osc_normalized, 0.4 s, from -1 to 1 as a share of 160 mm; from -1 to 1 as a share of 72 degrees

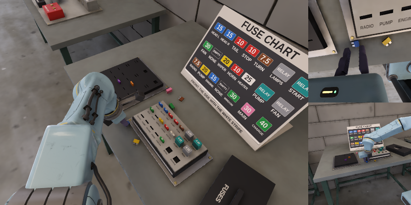R 386 420 29, 33 -3 -95, 3 -100 4, 23. Base. Camera 253 67 585, 37 51 -78, 82 -57 2

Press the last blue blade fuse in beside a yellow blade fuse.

[0.036, -0.004, -0.101, 0.000, 0.000, 0.002, 0.37, 0.000, 0.000, 0.000]
